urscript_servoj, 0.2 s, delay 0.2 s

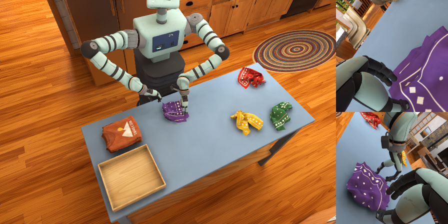R joints 118 85 -141 132 21 1 63, 378 -198 971, 9 16 -98, 48 86 18, 30, tips 13 18 104, 18 60 105, 4 61 105. L joints 91 27 -99 102 63 -77 122, 461 -34 879, -1 0 -100, -98 22 1, 37, tips 13 -14 105, 18 -64 105, 3 -65 105. Torso joints 275. Base. Camera 1184 -519 2098, -50 26 -82, 42 91 3
servoj([2.0562, 1.4786, -2.4629, 2.2979, 0.3584, 0.0190, 1.1060]) # right
rq_move(159) # right
set_thumb([0.013, 0.018, 0.104]) # right
set_index([0.018, 0.060, 0.105]) # right
set_middle([0.004, 0.061, 0.105]) # right
servoj([1.5803, 0.4706, -1.7346, 1.7758, 1.0930, -1.3363, 2.1349]) # left
rq_move(137) # left
set_thumb([0.013, -0.014, 0.105]) # left
set_index([0.018, -0.064, 0.105]) # left
set_middle([0.003, -0.065, 0.105]) # left
set_torso([0.275])
set_base([0.000, 0.000, 0.0000])

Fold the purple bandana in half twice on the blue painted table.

rq_move(158) # right
set_index([0.018, 0.061, 0.105]) # right
set_middle([0.004, 0.061, 0.106]) # right
servoj([1.5372, 0.4236, -1.7470, 1.7167, 1.0586, -1.3571, 2.1817]) # left
set_base([0.000, 0.000, -0.0001])
